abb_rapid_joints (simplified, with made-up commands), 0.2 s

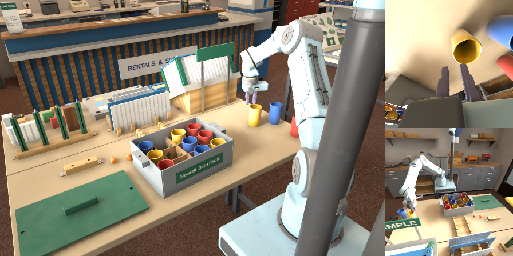R joints 39 50 24 75 -41 70 -5, 617 -271 130, -1 -1 -100, -44 -90 1, 20. Torso joints 512. Base. Camera -241 535 661, 75 -44 -50, -53 -85 -3
MoveAbsJ [38.5,50.0,23.5,74.9,-40.6,70.0,-4.6], v10, fine, tool0;
g_MoveTo 20.0;
Set_torso [512.0];
Set_base [0.0,0.0,0.0];

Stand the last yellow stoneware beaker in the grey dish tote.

MoveAbsJ [39.0,51.6,23.1,72.4,-40.9,70.7,-6.3], v100, fine, tool0;
Set_base [0.0,0.1,0.0];
